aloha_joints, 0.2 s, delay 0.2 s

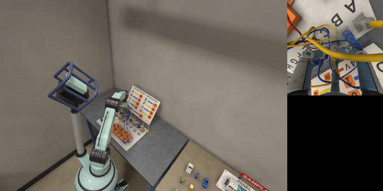R joints -33 33 81 -5 59 15, 468 306 85, 0 0 -100, 94 34 0, 30, tips 0 -23 147, 19 11 146, -20 12 147. Torso joints 262. Base. Camera -209 -497 1191, 60 48 -64, 67 -74 7
[-0.572, 0.570, 1.418, -0.090, 1.032, 0.264, 0.21, 0.000, -0.023, 0.147, 0.019, 0.011, 0.146, -0.020, 0.012, 0.147, 0.262, 0.000, 0.000, 0.000]

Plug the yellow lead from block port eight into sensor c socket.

[-0.572, 0.570, 1.421, -0.090, 1.032, 0.263, 0.12, 0.000, -0.015, 0.147, 0.014, 0.008, 0.146, -0.014, 0.009, 0.147, 0.262, 0.000, 0.000, 0.000]
